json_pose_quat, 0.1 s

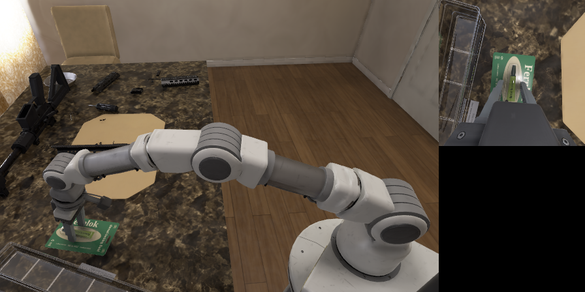R 631 397 930, 19 12 -97, 53 -85 0, 37. Camera 68 470 1594, 49 -58 -65, -77 -64 0
{"arm": {"position": [0.631, 0.397, 0.930], "rotation": [0.032, -0.955, -0.274, -0.111], "gripper": 0.037}}

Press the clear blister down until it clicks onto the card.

{"arm": {"position": [0.634, 0.400, 0.943]}}
